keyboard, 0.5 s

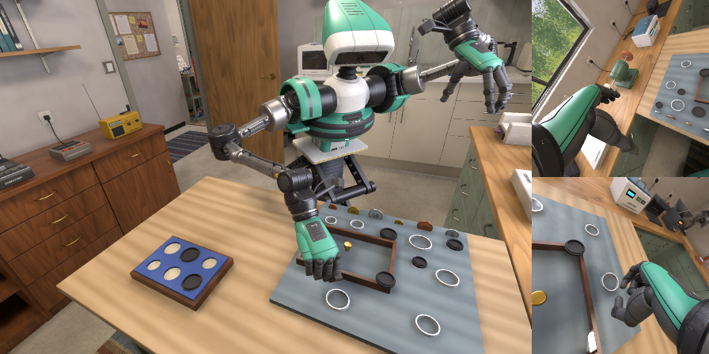R 92 496 415, 0 100 0, 36 0 -93, 7, tips 17 31 106, 18 62 107, 7 44 75, -10 40 66, -21 39 60. L 478 201 655, 0 100 0, -40 0 92, 96, tips 15 12 123, 21 -106 124, 4 -106 125, -13 -107 122, -28 -104 102. Base. Camera 564, -4 49 87, 100 8 0

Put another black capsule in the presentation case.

R> d79 r3 s3 z27 thumb -2 -12 4 index -2 13 4
